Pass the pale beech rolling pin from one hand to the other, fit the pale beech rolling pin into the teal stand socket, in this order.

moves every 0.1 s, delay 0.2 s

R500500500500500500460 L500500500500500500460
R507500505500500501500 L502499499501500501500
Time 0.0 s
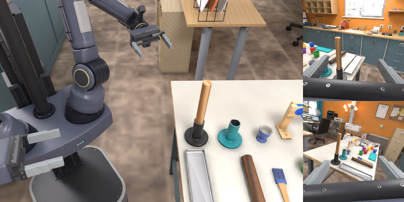C545 R445627336593507537537469412110e342578356 L502637448541508409409505460110e427580474

R518501514500500503500 L505498497504501502500
R529501523501500505500 L508498496506501502500
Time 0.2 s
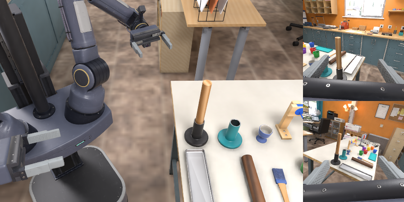C545 R446627336593507536537469412110e343578356 L503637447540509409409504460110e427580474

R537502528501500506500 L509498496506501503500
R541501531501500507500 L508497496505501503500
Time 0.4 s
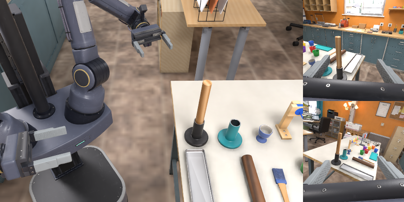C545 R452628341592510537538471412092e344578355 L504636447539514409408505461090e427579472

R542502533501501508500 L508497496506501503500
R542501534501501508500 L508498496506501502500
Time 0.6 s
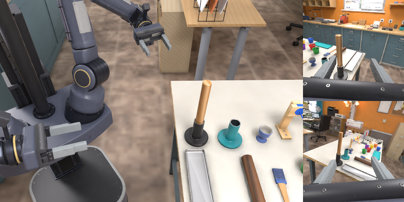C545 R463628349591516537540475412070e347578354 L507636446538519410408504462070e428579471

R542501533502500507500 L508498496506501502500
R542501532502500507500 L508498496506501503500
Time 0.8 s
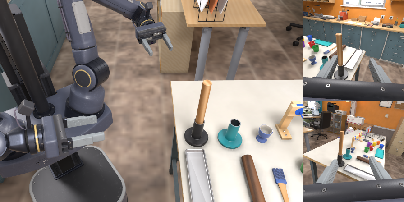C545 R470629354591520537541477412070e352577353 L508635445537523410407504463070e428578470

R543502533501501507500 L508497496506501503500
R542502532501501507500 L508497497505501503500
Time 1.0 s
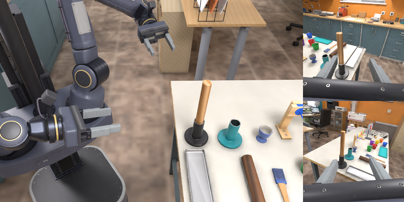C545 R481629363589525537542481411070e359578351 L510635444536529411407503464070e428578469

R542501532501500507500 L508497497506501503500
R542501532501500507500 L508497496506501502500
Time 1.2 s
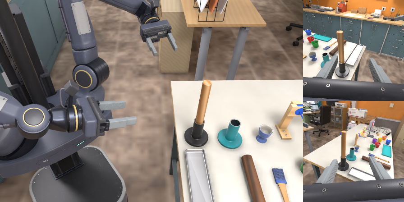C545 R490630369588529537543484411070e366578351 L512634443534533412406503465070e429578468

R543501533501500507500 L507497496506501502500
R542501532501501507500 L507498497506501503500
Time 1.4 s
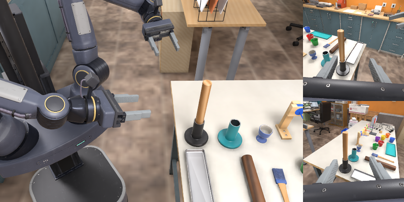C545 R497630374587533538544486411070e375579353 L514634442533537413406503465070e429577467

R542501533501501507500 L507497496506501503500
R542501533501500507500 L508497496506502503500
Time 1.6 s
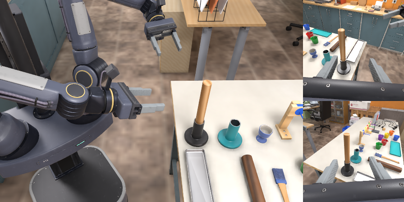C545 R506630381585537538544489411070e383580357 L515634442532541415406502466070e430577467

R541502532502500507500 L507497496505502503500
R541504531501501507500 L507497496506501503500
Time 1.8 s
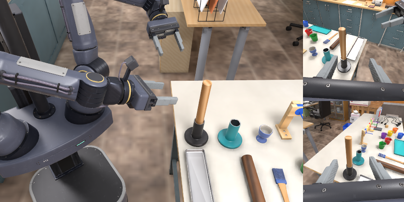C545 R515631388583541538545492411070e392581364 L517633441530545416405502467070e431577466

R538506528501501506500 L507497496506501502500
R532507523501500505500 L507496496506501502500
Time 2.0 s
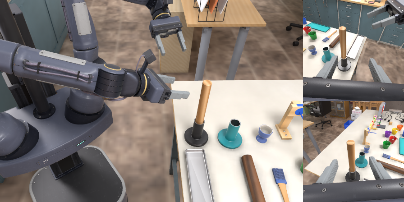C545 R524632394581545538545496411070e401585373 L519633440528550418405501468070e433576466

R526508517501500504500 L507496496505501503500
R517506511501500503500 L505497497504501502500
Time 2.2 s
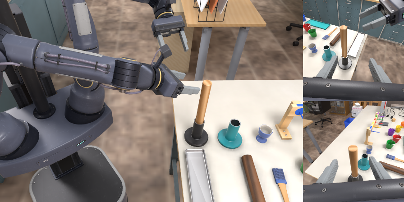C545 R531634400579548539545498411070e408589379 L521632439526554420405501469070e434576465

R506502504
hold
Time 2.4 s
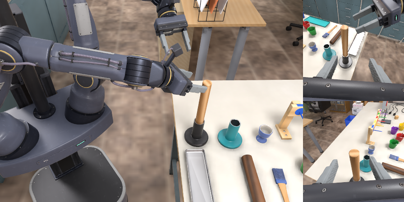C545 R536635402577550539545500411070e413592382 L523632439525557421405500470070e435576465

R498499500
hold
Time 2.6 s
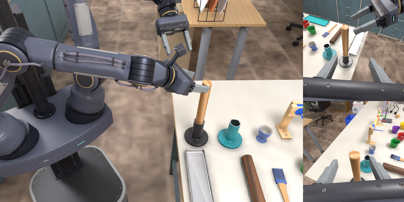C545 R536635402577550539545500411070e413593382 L523632438525557422405500470070e436576465

hold
hold
R498499500 L497499500
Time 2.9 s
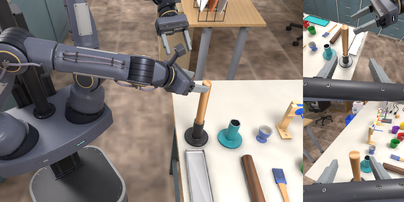C545 R536635402577550539545500411070e413593382 L523632438525557421405500470070e436576465

R497498500
hold
hold
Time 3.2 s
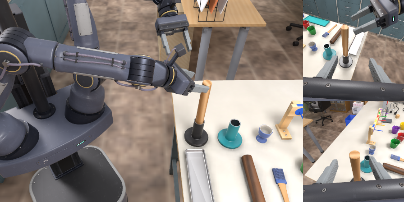C545 R536636402577550539545500411070e413593382 L522632438525557421405500470070e435576465

hold
R508510503
